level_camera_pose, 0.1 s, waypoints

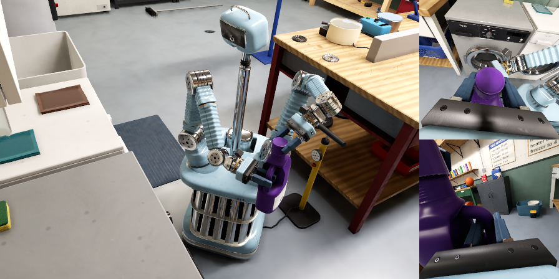R 275 871 845, 85 0 -52, -52 6 -85, 26. L 298 748 906, -72 60 -36, -42 3 91, 57. Camera 845, 4 63 78, 100 -6 0
R569718461585500448448506415026 L574687477428560464458503591057

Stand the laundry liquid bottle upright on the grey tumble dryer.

R569717461585500448448508415000 L574687477428559464458503591047
